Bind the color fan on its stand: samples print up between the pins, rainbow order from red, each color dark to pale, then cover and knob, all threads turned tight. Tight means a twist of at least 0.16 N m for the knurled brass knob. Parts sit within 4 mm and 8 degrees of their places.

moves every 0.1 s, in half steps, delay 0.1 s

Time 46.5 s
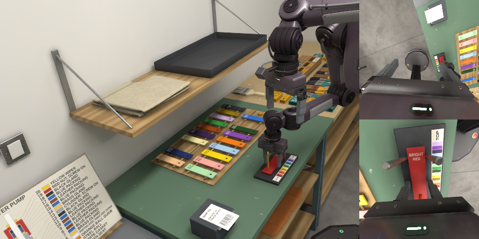C527 R571718543500600500579500439047e652661577 L561617466500600500454500589110e632541441

R471468523
R447478538500496500500
R425482550500492500500
R418486545500478500500
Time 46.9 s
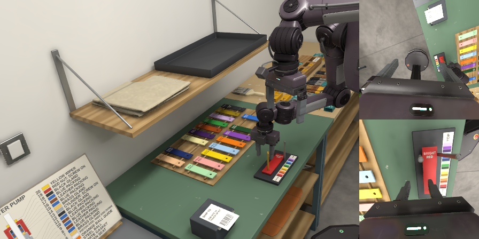C527 R562711550500600500580500441047e647662578 L561617466500600500454500589110e632541441

R423490529500460500500
R429494516500448502500
R433496507500440502500
R434498503500436502500
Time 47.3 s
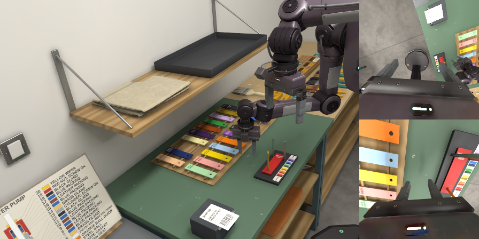C527 R544710556500600500595499469047e634664571 L560617466500600500454500589110e632541441

R434498503502438500500
R434498503502438500500
R432496503500436502500
R434496501498436502500
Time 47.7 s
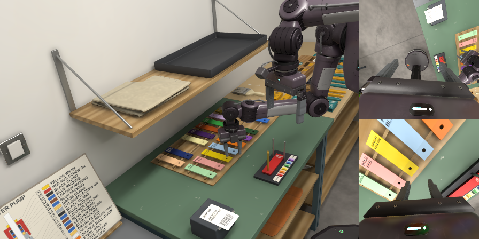C527 R529710556501600500598499517047e621663566 L560617466500600500454500589110e632541441

R434496501500438502500
R434498503500438502500
R436498503500438500500
R446496503500448500500
